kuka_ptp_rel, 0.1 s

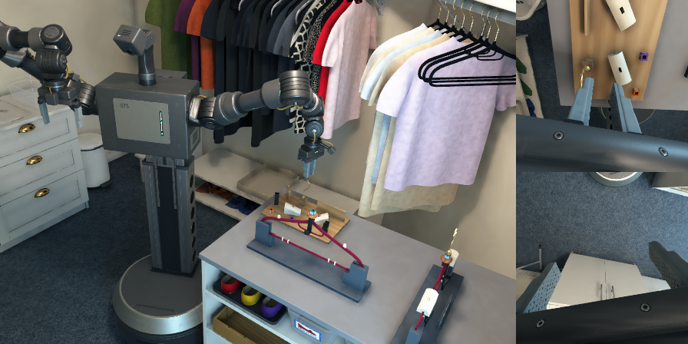R joints 143 32 -89 127 -84 53 -171, 336 -191 461, 0 0 -100, 0 100 0, 110. L joints 141 50 73 122 52 13 -36, 17 644 197, 0 -1 -100, 81 -58 0, 22. Torso joints 750. Base. Camera 1605 663 1111, -85 -12 -51, -17 98 4

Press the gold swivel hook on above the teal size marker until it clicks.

L: PTP_REL {A1 1.15, A2 1.54, A3 -1.23, A4 -0.36, A5 0.14, A6 -0.49, A7 1.16}
